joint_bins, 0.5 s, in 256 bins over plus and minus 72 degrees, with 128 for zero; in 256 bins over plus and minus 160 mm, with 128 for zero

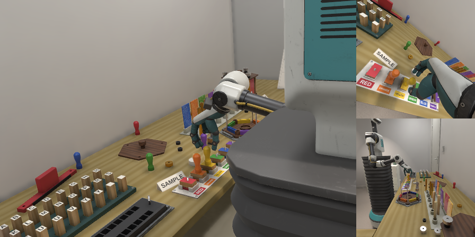R joints 2 21 104 15 -69 12, 460 -346 98, -1 1 -100, 99 -11 -1, 41, tips 14 19 124, 24 76 125, 6 74 126, -10 40 62, -21 40 56. Torso joints 451. Base. Camera -100 547 546, 56 -76 -32, -82 -56 -10

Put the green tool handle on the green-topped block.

130 130 132 129 121 129 104 128 128 128 128 128 128 128 128 128 128 128 131 128 128 129 128 128 128 128
